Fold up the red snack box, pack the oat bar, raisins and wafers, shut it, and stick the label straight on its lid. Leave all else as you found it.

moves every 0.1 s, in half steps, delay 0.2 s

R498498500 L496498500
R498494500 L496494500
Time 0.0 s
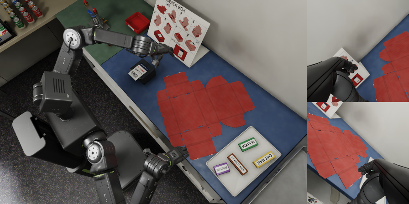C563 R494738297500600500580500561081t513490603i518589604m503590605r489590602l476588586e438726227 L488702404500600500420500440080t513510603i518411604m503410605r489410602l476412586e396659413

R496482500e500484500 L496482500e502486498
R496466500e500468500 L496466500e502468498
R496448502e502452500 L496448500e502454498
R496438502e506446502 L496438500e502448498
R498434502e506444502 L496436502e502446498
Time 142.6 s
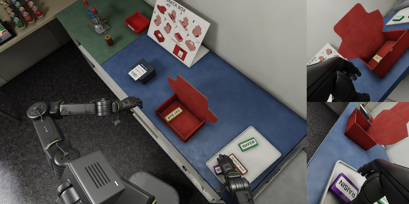C563 R551769287513599504474500597080t512493604i518586605m503586605r489586602l477583588e554692197 L447741359515598509415518450039t513486605i518434606m503434605r489434602l477432592e345702341

R496508498500498498500t500506500i500497500m500494500r500496500l500495502
R494520496500496498500
R494536496i500497500m500494501r500496500l500495502
R496548496500496500500t500504500i500496500m500494501r500496500l500495501
R496538498t500505500m500495500r500496500l500496500
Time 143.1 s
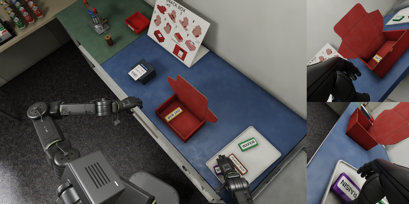C563 R551771287514599504473500596070t512498604i518582606m503580605r489582602l477576591e554692197 L447741359515598509415518450039t513486605i518434606m503434605r489434602l477432592e345702341

R498522498t500505500i500497500m500495500r500496500l499498500
Rt500505500i500497500m500495500r500496500l499501499
Rt500505500i500497500m500495500r500496500l499502498
Rt500505500i500497500m500495500r500495500
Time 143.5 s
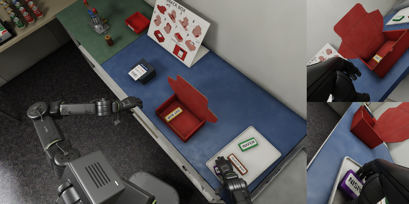C563 R551777287514599504472500596060t512504604i518578606m503574605r489578602l478569593e556693200 L447741359515598509415518450039t513486605i518434606m503434605r489434602l477432592e345702341

Rt500505500i500497500m500495500r500495500
Rt500505500i500497500m500495500r500495500l500497499
Rt500505500i500497500m500495500r500495500l500494500
Rt500499500i500497500m500499500r500495500l500494500
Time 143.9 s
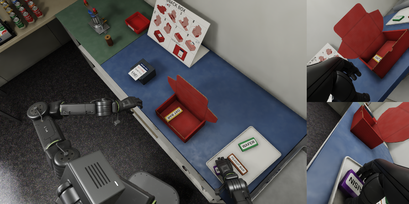C563 R551777286514599504472500596049t512509604i518574606m503567605r489571602l477570591e556693200 L447741359515598509415518450039t513486605i518434606m503434605r489434602l477432592e345702341

Ri500497500r500495500l500494500
Ri500496500r500495500l500494500
Ri500496500r500495500l500494500
Ri500496500r500499500l500495500
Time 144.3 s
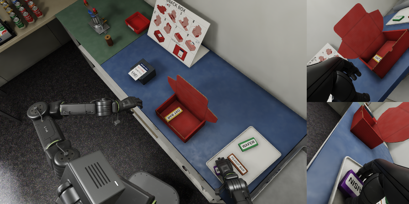C563 R551777286514599504472500596047t512509604i517570606m503566606r489565602l477562591e556693200 L447741359515598509415518450039t513486605i518434606m503434605r489434602l477432592e345702341

Ri500495500l500495500
Ri500495500l500495500
Ri500494500l500495500
Rt500507499i500498499m500498499r500499500l500507500
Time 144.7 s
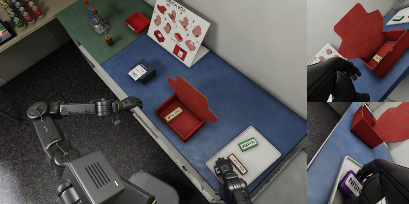C563 R551777286514599504472500596045t512508604i517565606m503566606r489564603l477555591e556693200 L447741359515598509415518450039t513486605i518434606m503434605r489434602l477432592e345702341

Rt501514499i500496499m500496499r500498499
Rt501519498i500493498m500496499r500497499
Rt501516498
Rt501516498i500489498m500495499l500499500
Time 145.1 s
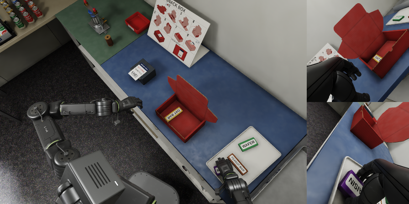C563 R551777286514599504472500596042t513510604i518565605m503565605r489564602l477560592e556693200 L447741359515598509415518450039t513486605i518434606m503434605r489434602l477432592e345702341

hold
Ri500490499
Rt500516498
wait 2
R498490500
R498476500
R498444500
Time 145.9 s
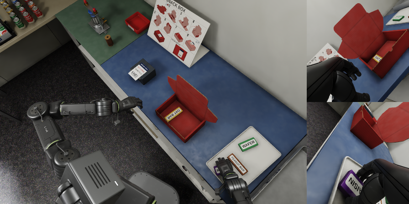C563 R551777286514599504472500596041t513511604i518564606m503564605r489563602l477560592e556693200 L447741359515598509415518450039t513486605i518434606m503434605r489434602l477432592e345702341

R498414500
R494384504
R488374512500498500500
R469392539500492500500
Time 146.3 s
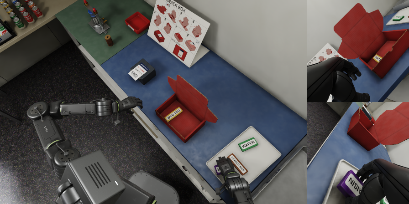C563 R551769287514599504472500596041t513511604i518564606m503564605r489563602l477560592e554692197 L447741359515598509415518450039t513486605i518434606m503434605r489434602l477432592e345702341

R448422571500486500500
R431456596500482500500e545488601 Le500500502
R423478610500480500500
R421490614500478500500
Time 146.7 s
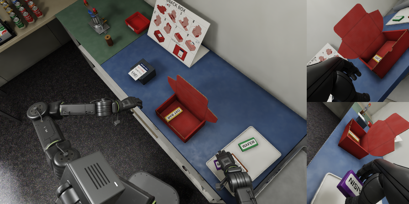C563 R547752292514599505468500595041t513511604i518564606m503564605r489563602l477560592e554691197 L447741359515598509415518450039t513486605i518434606m503434605r489434602l477432592e345702341

R419498614500480500500
R415500614500480500500
R413502616502482500500
R413502616502482500500
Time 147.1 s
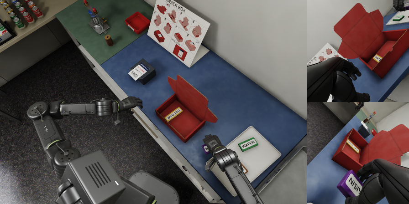C563 R534749311513599505458501591041t513511604i518564606m503564605r489563602l477560592e561688219 L447741359515598509415518450039t513486605i518434606m503434605r489434602l477432592e345702341

R413504616502482500500
R413502616502482500500e470498645
R415506614502484500500e460504639
R419524604502486500500e452512629
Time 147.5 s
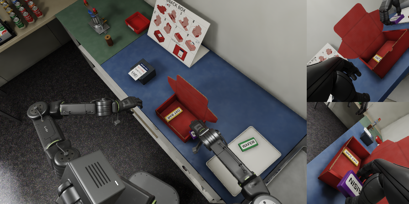C563 R520750330513599506448501586041t513511604i518564606m503564605r489563602l477560592e561686244 L447741359515598509415518450039t513486605i518434606m503434605r489434602l477432592e345702341

R429552590502488502500e449530613
R452588561t499516497i499490498m501496499r501498500
R475614531
R490618512502498500500
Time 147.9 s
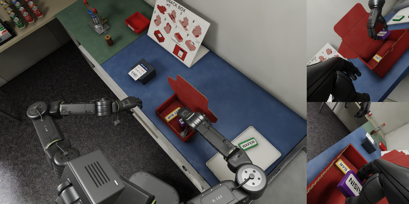C563 R507753348512599507441501581041t513511604i518564606m503564605r489563602l477560592e554688266 L447741359515598509415518450039t513486605i518434606m503434605r489434602l477432592e345701341

R494604506
R488572512
R481540519
R479516519502500500500
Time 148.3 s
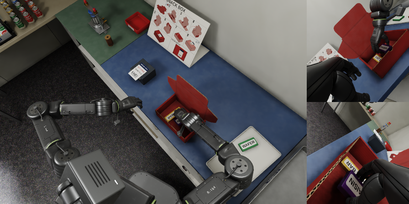C563 R504771353511599508440501580041t512510604i517564605m504564605r490564602l477560592e549698273 L447741359515598509415518450039t513486605i518434606m503434605r489434602l477432592e345701341

R484506516
Rt501517498i500492499m500497500
hold
hold
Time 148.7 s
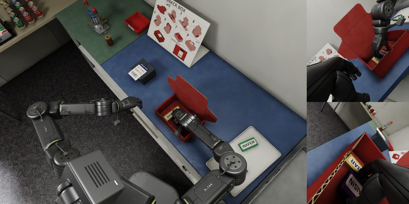C563 R501776356511599509439500580041t512510604i517563605m503563604r490563602l477560592e546702276 L447741359516598509415518450039t513486605i518434606m503434605r489434602l477432592e345701341

hold
R502506496t501513499i500494499m500498500r500499500
Rt500504500i500498500m500499500
R504508492t500499500i500501500m500501500r500501500l500501500
R504504492i500502500m500502500r500502500l500502500
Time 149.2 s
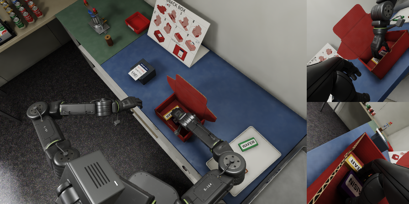C563 R500776357511599509439499579041t513509604i518563605m503563604r490563602l477560592e546702277 L447741359516598509415518450039t513486605i518434606m503434605r489434602l477432592e345701341

R504490492t500499500i500502500m500503500r500503500l500503500
R502468496t500499500i500503500m500504501r500503500l500503500e506476498
R500432498t500495500i500507500m500507501r500507500l500507500e508456500
R498402498t500491500i500512500m500512501r500513500l500516499e512440494
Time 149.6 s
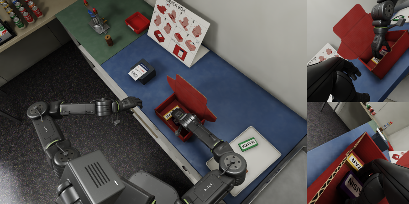C563 R501776356511599509439500579046t512507604i518565605m503565604r490565602l476562592e546702276 L447741359516598509415518450039t513486605i518434606m503434605r489434602l477432592e345701341

R500380494t500489500i500515500m500515500r500515500l500518497e516432486
R508378486500502500500t500493500r500511500e521436477
R531404459500504500500l500505498e531448451
R558436432500506500500l500502499e544462421
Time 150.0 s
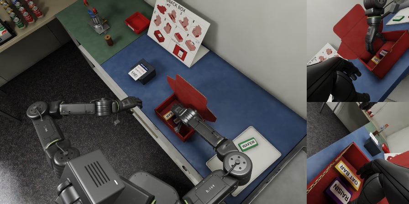C563 R501760356512599509439500580071t512497604i518580606m503579605r490580602l476580590e548693275 L447741359516598509415518450039t513486605i518434606m503434605r489434602l477432592e345701341

R579468410498508500500t500501500
R589486401498508500500
R593496397498510500500
R593498395500510500500
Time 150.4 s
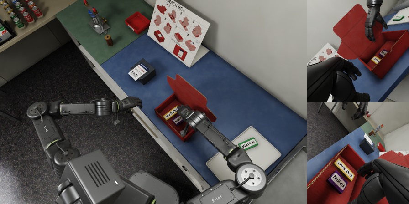C563 R510749346512599509442500582074t512496604i518583606m503582605r490583602l477581589e555686264 L447741359516598509415518450039t513486605i518434606m503434605r489434602l477432592e345702341

R595500399500510500500l500502499
R599502405498510500500e516504376
R610502419498510500500e507504390
R620504437498510500500e499500412
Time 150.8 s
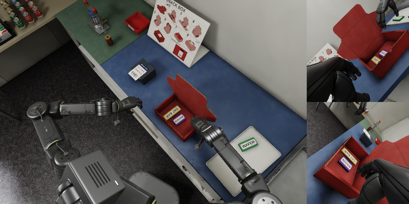C563 R526749329512599508447500585074t512496604i518583606m503582605r490583602l477581589e561687243 L447741359516598509415518450039t513486605i518434606m503434605r489434602l477432592e345702341

R627504458500512500500
R631502476500512500500
R634502486500512500500
R636502490500512500500
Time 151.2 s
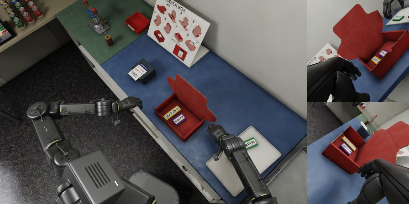C563 R545749320512599507452500588074t512496604i518583606m503582605r490583602l477582589e562687227 L447741359516598509415518450039t513486605i518434606m503434605r489434602l477432592e345702341

R634506492500512498500
R630512492500512498500
R616534493500512498500
R598556495500510498500
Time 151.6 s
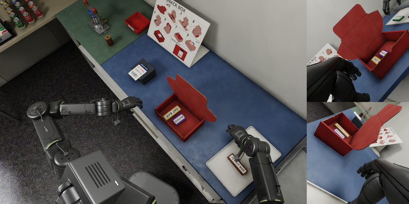C563 R568750318512599506458500591074t512496604i518583606m503582605r490583602l477582589e562689224 L447741359516598509415518450039t513486605i518434606m503434605r489434602l477432592e345702341

R576576496500508498500e501528540
R556584496
R538572497500504498500
R522552497
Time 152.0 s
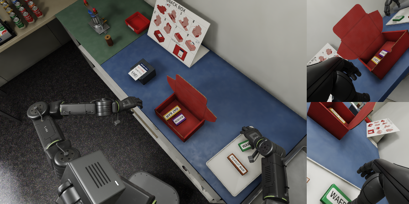C563 R584760318512599505463500593074t512496604i518583606m503582605r490583602l477582589e562693229 L447741359515598509415518450039t513486605i518434606m503434605r489434602l477432592e345702341

R512530498
hold
hold
hold
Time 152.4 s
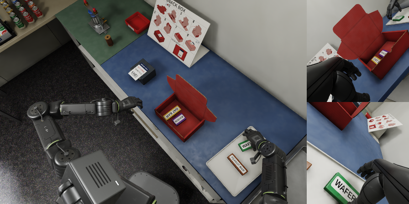C563 R589768317513599505464500593074t512496604i518583606m503582605r490583602l477582589e562697233 L447741359515598509415518450039t513486605i518434606m503434605r489434602l477432592e345702341

R498498498
hold
R498502496t500505500i500496500m500494500r500496500l500495502
R500512494500498500500
R500528494t500505500i500496500m500495500r500496500l500495502
R500546494500496500500t500505500i500496500m500495500r500496500l500495501
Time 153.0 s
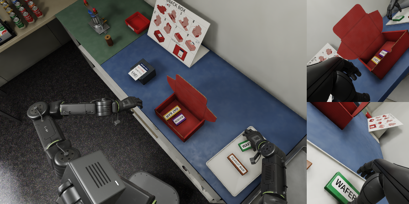C563 R589769317513599505464500593071t512498605i518582606m503581605r490582602l477580590e562697233 L447741359515598509415518450039t513486605i518434606m503434605r489434602l477432592e345702341

R498546496t500505500i500496500m500495500r500496500l500495500
R498532498t500505500i500496500m500495500r500496500
Rt500504500i500496500m500495500r500495500l500497500
Rt500504500i500496500m500495500r500495500l500496500
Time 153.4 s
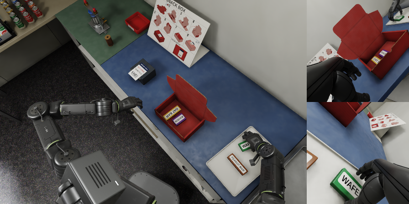C563 R589775316513599505463500593058t513504605i518576606m503574605r490576602l477571592e561701235 L447741359515598509415518450039t513486605i518434606m503434605r489434602l477432592e345702341

Rt500504500i500496500m500495500r500495500l500496500
Rt500504500i500496500m500495500r500495500l500496500
Rt500504500i500496500m500495500r500495500l500496500
Rt500499500i500496500m500500501r500495500l500496500
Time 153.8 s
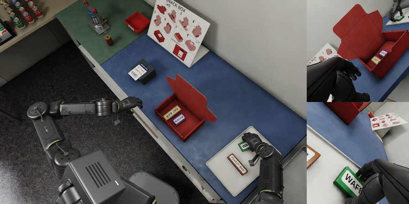C563 R589777316513599505462500593047t513509605i518571606m503567605r490570602l477566592e561702235 L447741359515598509415518450039t513486605i518434606m503434605r489434602l477432592e345702341

Rt500499500i500495500m500501500r500495500l500496500
Ri500495500r500495500l500496500
Ri500494500r500498500l500496500
Rt500502500i500499500m500499500l500501500
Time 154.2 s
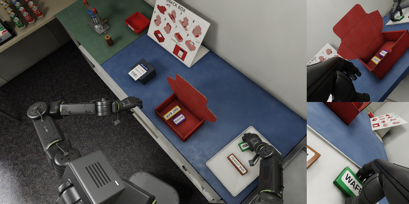C563 R589777317513599505462500593044t513509605i518566606m503566606r490564602l477562592e561702235 L447741359515598509415518450039t513486605i518434606m503434605r489434602l477432592e345702341

Rt500509499i500498499m500498499r500499500
Rt501515499i500495499m500496500
Rt501517498i500492499m500496500r500497499
hold
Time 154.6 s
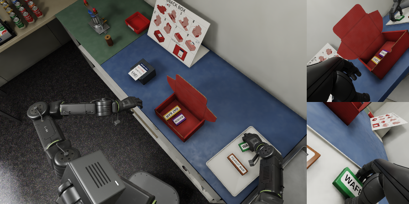C563 R589777316513599505462500593043t513509605i518564606m503565605r490563603l477560592e561702235 L447741359515598509415518450039t513486605i518434606m503434605r489434602l477432592e345702341

Rt500516498i500489498m500495499l500498500
hold
R498496498
R498488498t500516497
R500476498
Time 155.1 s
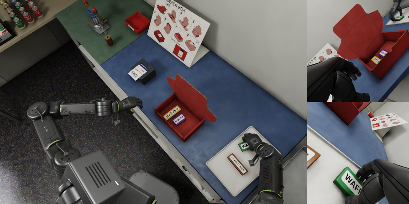C563 R589777316513599505463500593039t513512605i518563605m503563605r490563602l477560592e561702235 L447741359515598509415518450039t513486605i518434606m503434605r489434602l477432592e345702341

R500448498
R498418500e505458482
R492390500e507448478
R484376500e505444472
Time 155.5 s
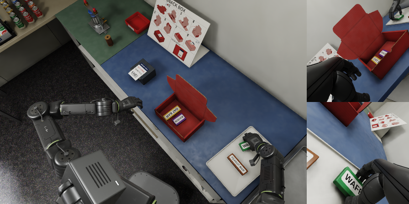C563 R589773316513599505463500593039t513512604i518563605m503563605r490562602l477559592e561700234 L447741359515598509415518450039t513486605i518434606m503434605r489434602l477432592e345702341

R452390501498496500500
R418416502498494500500
R388450505500492500500
R370474506500492502500
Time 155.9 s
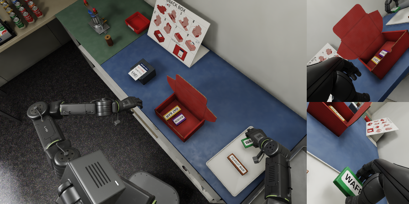C563 R586755317513599505462500593039t513512604i518563605m503563605r490562602l477559592e562691229 L447741359515598509415518450039t513486605i518434606m503434605r489434602l477432592e345702341

R362490506500490502500
R358496506500490502500
R356500506500490502500e498492508
R356500508500490502500e501490520
